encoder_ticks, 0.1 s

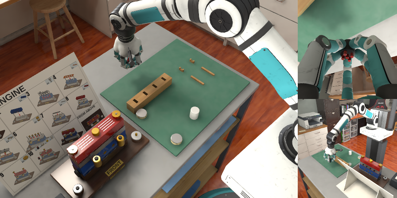R joints -10 52 70 -12 54 9, 744 76 118, 10 -15 -98, 99 13 8, 23, tips 0 -18 147, 19 -6 146, 12 16 146, -11 16 147, -18 -5 146. Torso joints 757. Base. Camera 43 588 951, 47 -41 -78, -65 -76 1
1936,2644,2841,1913,2666,2151,23,0,-18,147,19,-6,146,12,16,146,-11,16,147,-18,-5,146,757,0,0,2048

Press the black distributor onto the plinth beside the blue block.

1897,2573,2886,1915,2698,2175,8,0,-5,140,2,0,136,1,1,136,0,1,136,-1,0,136,757,0,0,2048
